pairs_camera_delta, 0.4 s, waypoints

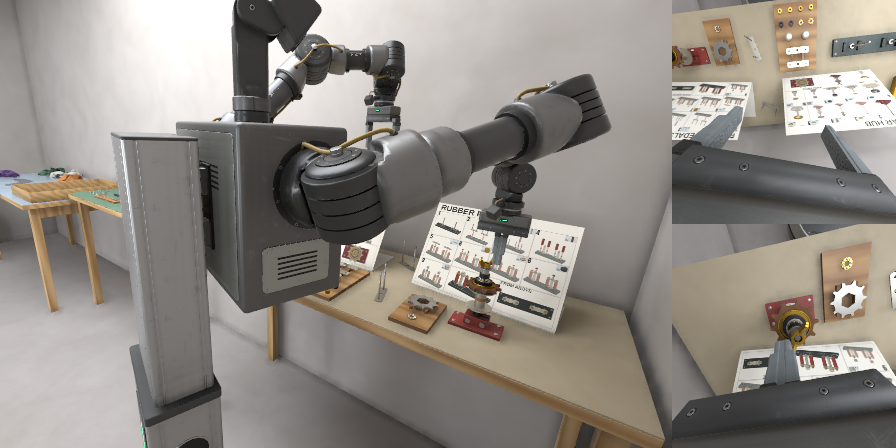R 406 89 828, -5 96 27, -84 -19 50, 0. L 148 -262 1090, -5 96 27, -59 -24 77, 110. Base. Camera 488, 5 -96 -27

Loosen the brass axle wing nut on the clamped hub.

R: position x=-14 y=-23 z=+3 rotation rx=+0.0 ry=+1.9 rz=-0.1 grip=+30 | L: position x=+0 y=+0 z=+2 rotation rx=-0.1 ry=+0.0 rz=+0.0 | base forward=+0 left=+0 turn_left=+0.0
